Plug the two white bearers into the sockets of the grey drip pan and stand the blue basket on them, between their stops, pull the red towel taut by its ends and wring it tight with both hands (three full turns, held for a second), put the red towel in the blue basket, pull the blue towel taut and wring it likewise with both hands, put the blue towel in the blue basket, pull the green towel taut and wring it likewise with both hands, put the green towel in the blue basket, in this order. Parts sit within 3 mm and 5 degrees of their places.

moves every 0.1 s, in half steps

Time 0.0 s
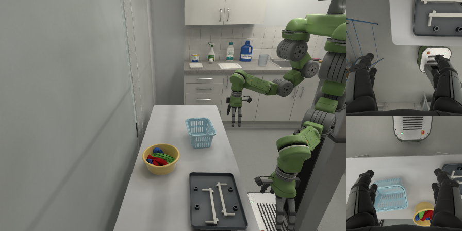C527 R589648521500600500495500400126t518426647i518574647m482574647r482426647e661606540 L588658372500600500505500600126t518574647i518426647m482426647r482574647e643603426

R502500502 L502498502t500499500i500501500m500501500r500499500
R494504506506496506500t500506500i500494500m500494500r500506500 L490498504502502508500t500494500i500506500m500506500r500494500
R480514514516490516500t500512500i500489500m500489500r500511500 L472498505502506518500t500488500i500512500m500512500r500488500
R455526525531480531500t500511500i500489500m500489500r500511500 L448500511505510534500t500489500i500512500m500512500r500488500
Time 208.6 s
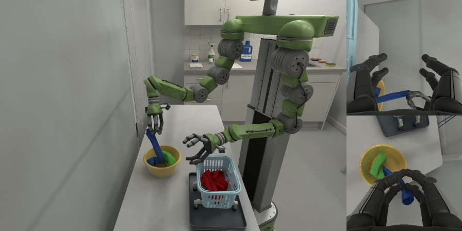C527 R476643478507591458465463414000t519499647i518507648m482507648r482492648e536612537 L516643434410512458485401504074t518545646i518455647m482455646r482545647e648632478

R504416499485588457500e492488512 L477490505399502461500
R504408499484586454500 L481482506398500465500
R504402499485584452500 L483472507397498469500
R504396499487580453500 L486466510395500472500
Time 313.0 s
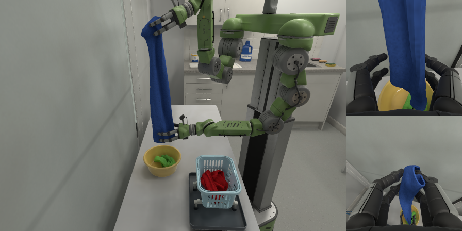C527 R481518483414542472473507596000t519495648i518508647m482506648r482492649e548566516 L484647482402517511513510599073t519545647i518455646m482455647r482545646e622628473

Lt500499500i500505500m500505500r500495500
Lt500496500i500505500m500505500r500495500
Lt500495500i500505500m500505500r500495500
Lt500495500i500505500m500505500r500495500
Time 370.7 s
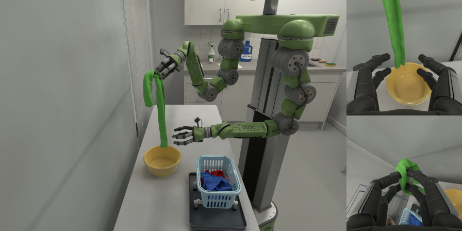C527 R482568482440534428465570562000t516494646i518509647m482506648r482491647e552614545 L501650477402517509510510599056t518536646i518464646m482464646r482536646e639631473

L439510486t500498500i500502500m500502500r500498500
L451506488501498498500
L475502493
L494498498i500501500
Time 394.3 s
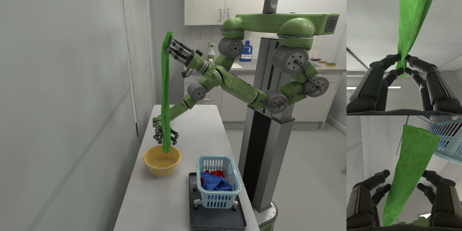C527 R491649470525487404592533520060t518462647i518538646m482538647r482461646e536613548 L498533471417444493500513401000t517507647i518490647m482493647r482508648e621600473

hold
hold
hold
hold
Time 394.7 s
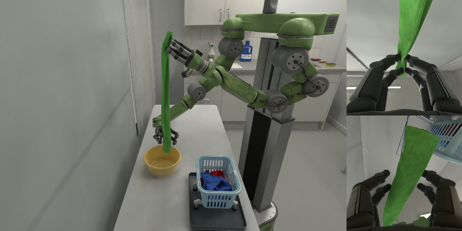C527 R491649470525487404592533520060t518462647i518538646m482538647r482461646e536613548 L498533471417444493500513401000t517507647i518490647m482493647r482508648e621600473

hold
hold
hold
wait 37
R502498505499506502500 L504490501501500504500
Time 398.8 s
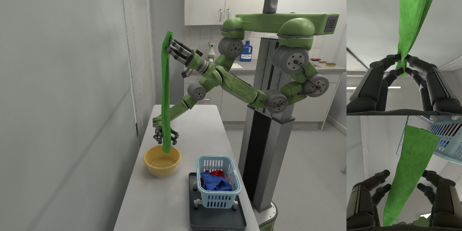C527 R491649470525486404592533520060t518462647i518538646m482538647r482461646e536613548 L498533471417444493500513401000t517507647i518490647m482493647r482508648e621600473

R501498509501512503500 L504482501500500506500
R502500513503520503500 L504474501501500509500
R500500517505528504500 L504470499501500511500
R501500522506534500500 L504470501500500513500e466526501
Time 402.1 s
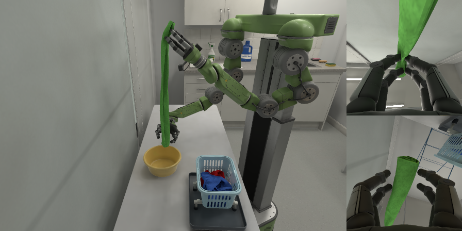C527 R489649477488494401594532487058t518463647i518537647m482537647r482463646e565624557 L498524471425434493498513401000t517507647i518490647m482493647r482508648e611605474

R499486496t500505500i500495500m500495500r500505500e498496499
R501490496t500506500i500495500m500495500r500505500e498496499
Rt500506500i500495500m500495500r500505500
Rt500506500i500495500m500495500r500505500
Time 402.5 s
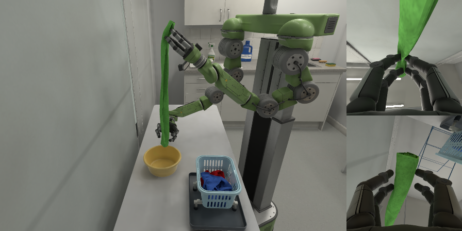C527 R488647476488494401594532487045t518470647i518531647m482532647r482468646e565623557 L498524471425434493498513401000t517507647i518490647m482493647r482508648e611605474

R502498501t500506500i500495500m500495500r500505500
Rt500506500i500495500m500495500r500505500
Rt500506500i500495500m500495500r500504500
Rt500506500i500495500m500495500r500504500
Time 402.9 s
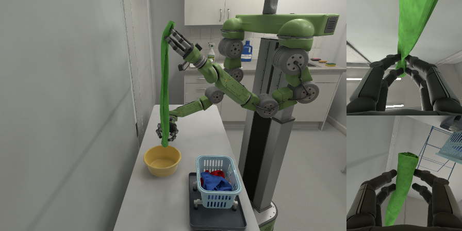C527 R488647476488494401594532487032t518477647i518525647m482526647r482474646e565623557 L498524471425434493498513401000t517507647i518490647m482493647r482508648e611605474

Rt500506500i500495500m500495500r500504500
Rt500506500i500495500m500495500r500504500
Rt500506500i500495500m500495500r500504500
Rt500506500i500495500m500495500r500504500
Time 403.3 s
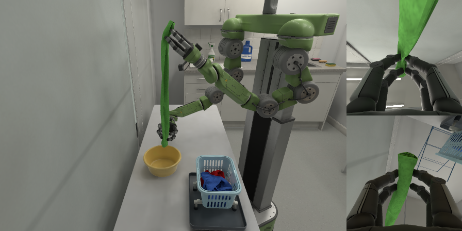C527 R488647476488494401594532487018t518486647i518519647m482520647r482479646e565623557 L498524471425434493498513401000t517507647i518490647m482493647r482508648e611605474

Rt500506500i500495500m500495500r500504500
Rt500506500i500495500m500495500r500504500
Rt500506500i500495500m500495500r500504500
Rt500506500i500495500m500495500r500504500
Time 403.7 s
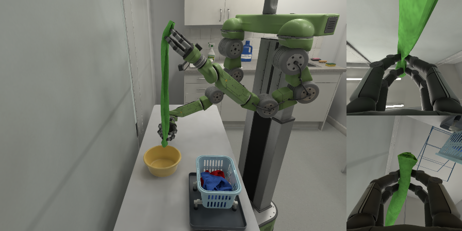C527 R488647476488494401594532487006t518492647i518514647m482515647r482483646e565623557 L498524471425434493498513401000t517507647i518490647m482493647r482508648e611605474

Rt500506499i500495500m500495500r500504500
Rt500506499i500494500m500495500r500504500
Ri500493499m500495500r500504500
Rt500502499i500497499m500494500r500505500
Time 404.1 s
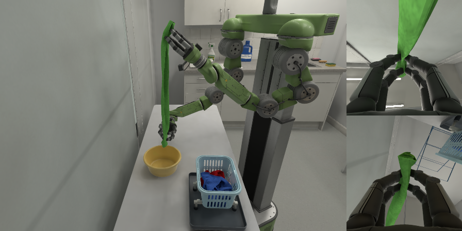C527 R488647476488494401594532487002t518495648i518513648m482509647r482487646e565623557 L498524471425434493498513401000t517507647i518490647m482493647r482508648e611605474

Rm500494499r500505500
Rm500494499r500505500
Rm500494500r500506500
Rm500494499r500507499
Rr500508499
Rt500508497i500489496m500488495r500512495
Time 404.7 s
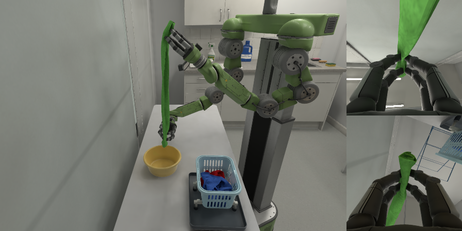C527 R488647476488494401594532487000t518496647i518512647m482506648r482490648e565623557 L498524471425434493498513401000t517507647i518490647m482493647r482508648e611605474

Rt500522487i500469482m500467479r500532480
Rt500534476i500453465m500452460r500547462
Rt500538470i500448456m500448450r500552453
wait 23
R491502514502504505500 L512504496506502502500
R477506530504506512500 L524510491511504504500
R458508553507510522500 L539522484517506506500
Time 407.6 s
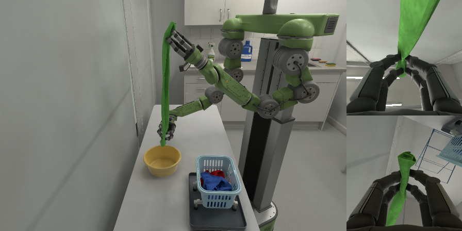C527 R487648478487495401593535486000t518496647i518512647m482506648r482490648e564623558 L500525471426434492497515401000t517507648i518490647m482493647r482508648e613607474

R444508572511514529500 L550534479521508505500
R435508584514518534500 L555548476524510504500
R431502590513518536500 L557556475527512503500
R430498592514518539500 L556566477528514499500
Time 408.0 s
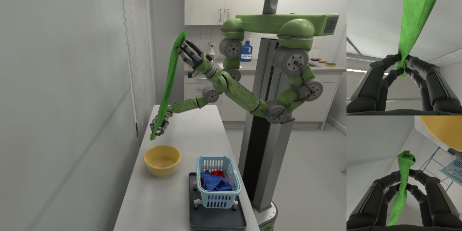C527 R472650496476499403579558480000t519496647i518512647m482506648r482490648e559623561 L511535465426434485489533406000t517507648i518491647m482493647r482508648e624614473

R432490593514518541500 L554572478528516497500
R434484594513518542500 L551580481529516495500
R438476595515518543500e480494514 L549586485528516493500e578530501
R442468596514516545500 L548594489529518489500
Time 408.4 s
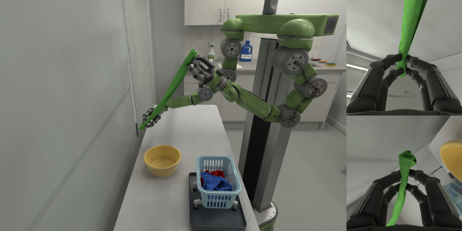C527 R457647517464499407554581478000t519496647i518512647m482505648r482490648e552621567 L521552462421441481481552417000t516507648i518491647m482493647r482508648e641620473

R446464596513514547500i500449457 L544602494532520486500
R454458592513514547500 L538604500534522482500
R463456589512514546500 L534610505536522481500
R474454582510510546500 L533610509541524480500
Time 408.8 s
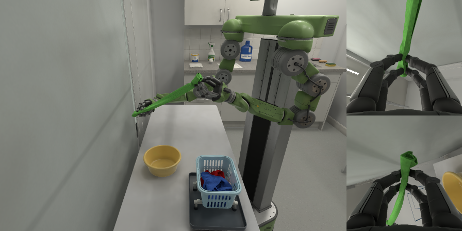C527 R447640534457495410525595482000t519496647i518512647m482505648r482490648e545619574 L528572461413454482477570432000t516507648i518491647m482493647r482508648e660621473

R482456576510508546500 L529610514545524480500
R489458570508508545500 L526610522555526481500
R495462564506506544500 L526606528569528484500
R500470551503504539500 L524590529587530487500
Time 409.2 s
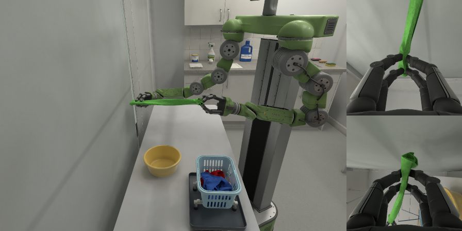C527 R443629552455484412487599489000t520496647i518512647m482505648r482490648e540616580 L534599466404476486480595475000t516507648i518491647m482493647r482508648e672618470

R503478539499504534500 L519574530601530490500
R504488527497502527500 L516550529608524495500
R502498518496500518500 L510528527611520498500t504459469
R502502511496500511500 L506514521610516500500
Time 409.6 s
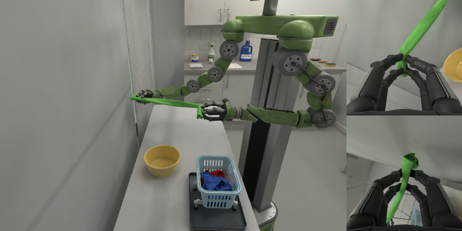C527 R444627559458475413468594488000t520496647i518512647m482505648r482490648e536614585 L537612473401489491486585551000t515508648i518492647m482493647r482508648e675616464

R502506505495502509500e492492506 L501506515613510498500e492512474
R504508501494500506500 L500502513613506498500
R503508499492500504500 L497500509613502497500
R501508498493500502500e479482506 L494496506611498496500
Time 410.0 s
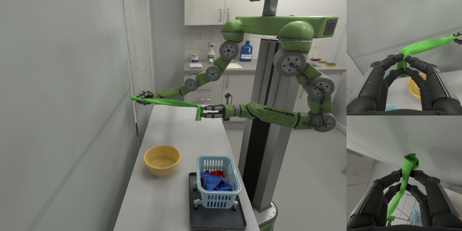C527 R444628560458470414463592485000t520496647i518512647m482505648r482490648e533612586 L536613476400497491491531595000t514508648i518493646m482494647r482508648e672618459

R499512496494502500500e482484504 L490494503612494494500m500549455
R499510496494502498500 L488494498613488492500
R499510496494502498500 L485492495613484490500
R500510494494502498500 L484490490610478489500
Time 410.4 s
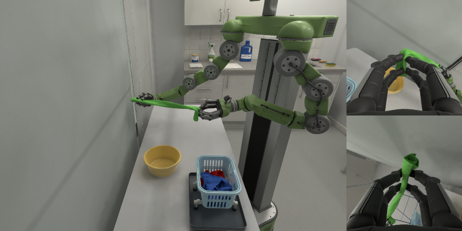C527 R443631559457465417463591481000t520496647i518512647m482505648r482490648e530610586 L533614476402514488482444581000t513508648i518493646m482494647r482508648e666621460

R498510493495504496500 L484488486608474486500
R496510492497504497500 L484484486608472486500
R497508490497504497500 L484480484608470486500
R495506490498504495500 L486478480607466484500e424518542
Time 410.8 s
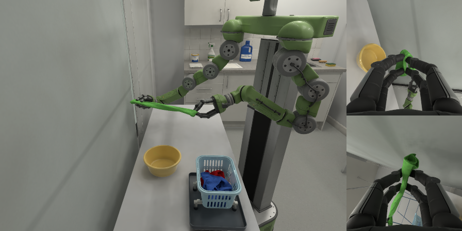C527 R442634558454464419464591480000t520496647i518512647m482505648r482490648e529610585 L528612474407534489465407513000t513509648i518494646m482494647r482508648e655625467

R496506488498504495500 L488478475605464483500e413516538
R496504486497502497500 L487478470603460483500i500548457
R500506483 L489482464602454480500
R500502481 L488484460600448479500
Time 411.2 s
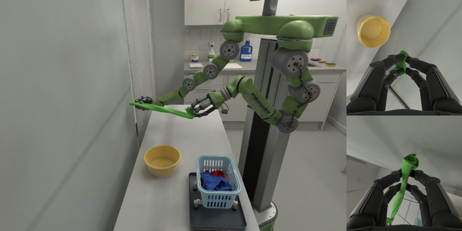C527 R441635555452464420466592479000t520496647i518512647m482505648r482490648e529611584 L525610470415552497461433437000t512508648i518493646m482494647r482508648e637627473

R502500482497498497500 L490488454596444478500
R503498480496498499500 L492488451593440477500
R506498477 L493488447590438478500
R507498475499498502500 L492490442588434477500
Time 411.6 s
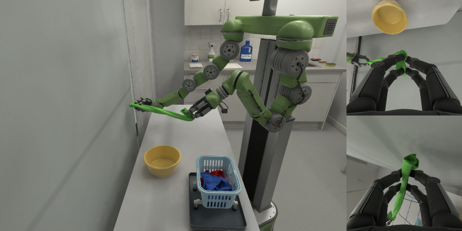C527 R441636550452463420466591478000t520496647i518512647m482505648r482490648e529612581 L522609461424565505491497400000t512508648i518494646m482494646r482508648e620625471

R508496475499498504500 L492490436587432475500
R511494474498498506500 L491490434583432474500m500548456
R514496473498498506500 L490490431583430474500
R516496472498500506500 L490490425582428471500
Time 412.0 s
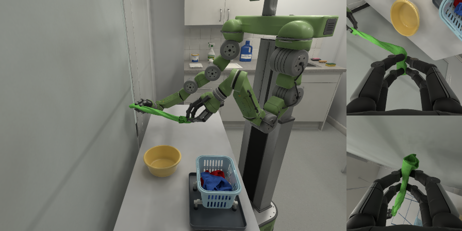C527 R443636545455461420463590477000t520496647i518512647m482505648r482490648e531614578 L520609449433573514541553426000t512508648i518494646m482494646r482508648e607621463

R521494469499502508500 L487490420580426470500
R528492463502502511500 L486490413578426470500
R533490460506502515500 L485492408577426467500
R542490453509504518500 L481492401576424465500
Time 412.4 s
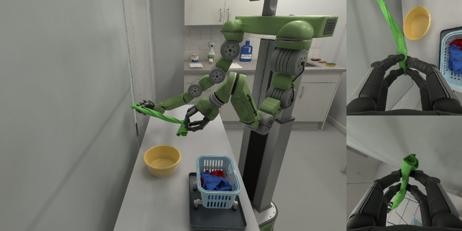C527 R447635539456459420457588479000t520496647i518512647m482505648r482490648e539619573 L516608435439576523575564486000t513508648i518494646m482494646r482508648e597615450

R550490447514506522500 L479492394572424463500
R557490439523508525500 L477490388568424462500
R564490431535512529500 L477490388564426463500
R567490428545518535500 L477486395555432464500
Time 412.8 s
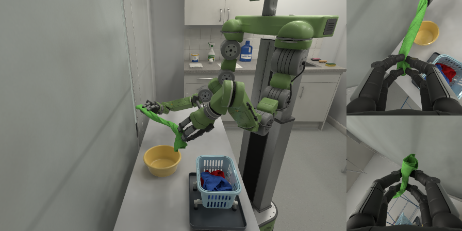C527 R458633525458466416440580498000t520496647i518512647m482505648r482490648e556625567 L510607411447577534574524563000t513508648i518494646m482494646r482508648e588605434

R568492430556522540500 L476484403543440466500
R570492433567526551500 L475482413529448470500
R570494437577526560500 L473484425520456473500
R567492447580524568500 L473486438510466478500i500547458
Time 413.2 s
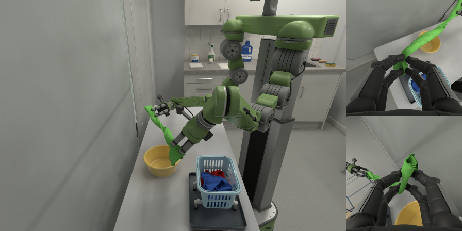C527 R472632510449491414421544542000t521496647i518512647m482505648r482490648e580626563 L504606394452580536547489588000t513508648i518494646m482495646r482508648e580592421

R561492458577520566500 L477488450501478485500
R539494478548512544500 L487490470496488492500
R516498495519504517500 L498490487496494499500
L502492494
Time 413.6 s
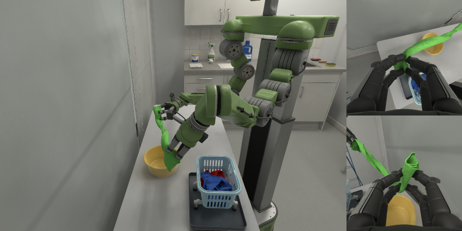C527 R480631504442504419419499558000t521496647i518512647m482505648r482490648e593625564 L501605387455583533537484591000t513508648i518494646m482495646r482508648e576585418

hold
R502500505500500500500
hold
hold
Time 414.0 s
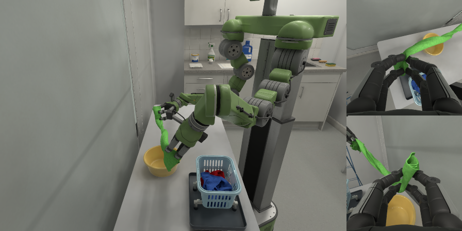C527 R479631504442504419419499558000t521496647i518512647m482505648r482490648e593625564 L500605387455583532537484592000t513508648i518494646m482495646r482508648e576585418

hold
hold
hold
hold
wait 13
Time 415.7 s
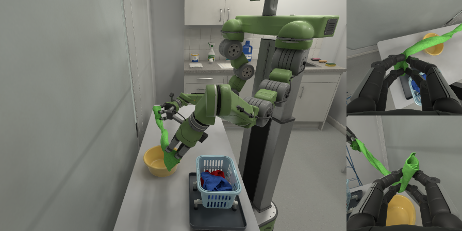C527 R480631504442504419419499558000t521496647i518512647m482505648r482490648e593625564 L500605387455583532537484592000t513508648i518494646m482495646r482508648e576586418

R501500498511498512500 L501492490497498501500
R499496491524496529500 L499488485496498501500
R498492482539492552500 L494484479492498499500
R497488478553490569500 L489480475489498501500
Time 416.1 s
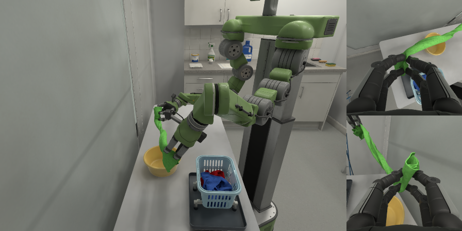C527 R479630501443504418420473554000t521496647i518512647m482505648r482490648e591626564 L499604385455584531536486592000t514509648i518495646m482495646r482508648e575584418

R498484476563492583500 L487476470489498501500
R500482477565492588500 L488476468487496500500
R501482477568492591500 L488474466485496499500
R506484481568494591500 L488474466485498501500
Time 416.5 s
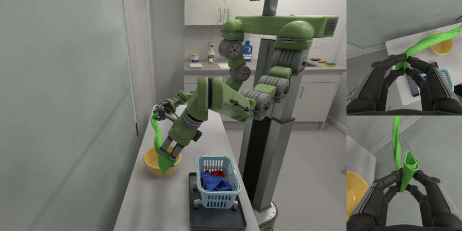C527 R478626494445508417462409516000t521496647i518511647m482505648r482490648e588628563 L495601379456587523535493593000t514509649i518496645m482495646r482508648e572578416

R512484485568496591500 L488472466485498501500
R515486486571498590500 L488472466485498501500
R520486490571500588500 L488470466485500501500
R527488495574502587500 L489470471485500501500
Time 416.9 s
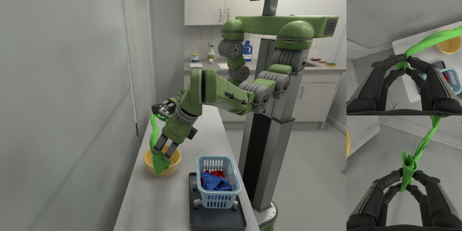C527 R480623490441511420518405473000t522496647i518511647m482505648r482490648e590630564 L492598374457588517536500593000t514510649i518496645m482495646r482508648e570570415

R534490499575504585500 L488472475485502501500
R537488502575504583500 L488472479485502499500
R542486508577504584500 L489472483487504500500
R545486511580504582500 L487474489487504500500
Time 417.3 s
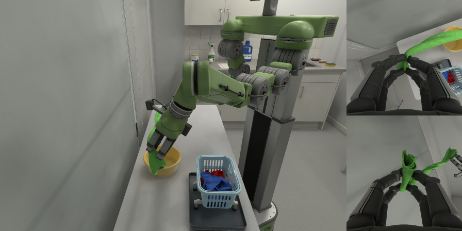C527 R488621490431515429565469430000t522496647i518511647m482505648r482490648e597630569 L488593371458590511539507592000t514510649i518496645m482495646r482508648e567562415

R548484514580502580500 L487476495490506499500
R547484518581502579500 L489476501492506499500
R544484519581502579500 L490476505492506499500
R542484519582502577500 L491478508492506497500
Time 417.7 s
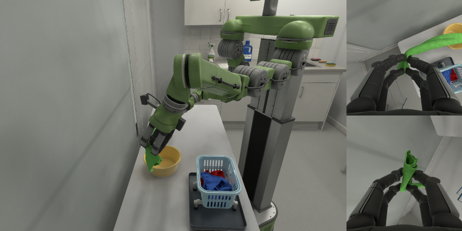C527 R497617492422512438559550436000t522496647i518511647m482505648r482490648e604628577 L484590372460591509544510589000t514510649i518496645m482495646r482508648e565556416

R540486520582500575500 L492480512496506499500
R537488521584500575500 L491480514496506499500
R533492522587502574500 L494482517497506497500
R529494520587504572500 L495482520499506497500
